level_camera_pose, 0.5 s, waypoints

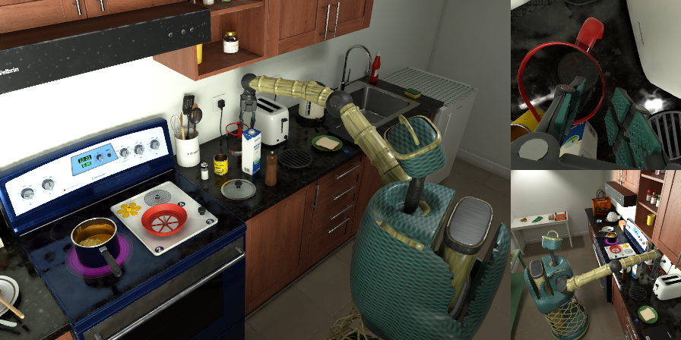R -22 1063 1968, -5 100 -1, 99 5 11, 40. Base. Camera 1224, 1 57 82, 100 -2 0
R494766742495600499599505511040 B500500500

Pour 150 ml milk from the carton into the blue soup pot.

R501758733485595474598511484100
